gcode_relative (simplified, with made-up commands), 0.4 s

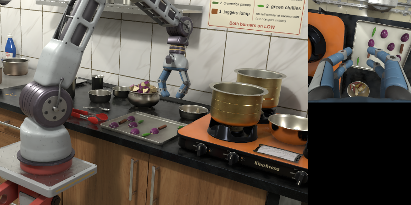R 753 -193 161, -20 -8 -98, -16 99 -5, 36, tips 18 -26 147, 18 26 147, -18 26 147, -18 -26 147. Camera -476 -845 509, 83 49 -27, 53 -85 6

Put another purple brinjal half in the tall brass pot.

G91 G1 X-40.9 Y38.6 Z-68.7 A1.7 B3.8 C-3.1 S36.0
